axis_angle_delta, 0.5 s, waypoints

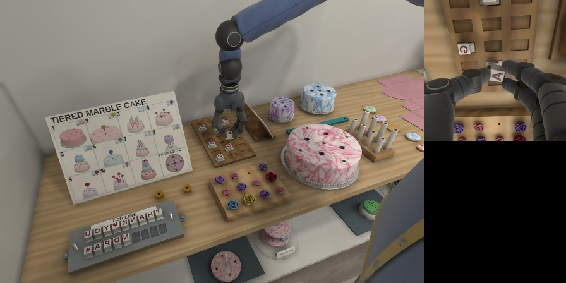R 669 -422 945, 1 1 -100, -66 -75 -1, 15, tips 0 -18 176, 15 19 178, -15 21 178. Camera 244 271 1563, 46 -62 -64, -82 -57 -3

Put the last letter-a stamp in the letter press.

position: 0.3 14.9 0.1; rotation: -0.02 0.04 -1.00 24.8; gripper: 0.0; thumb: 0.0 0.5 -0.2; index: 0.0 -0.4 -0.1; middle: 0.0 -0.7 -0.2
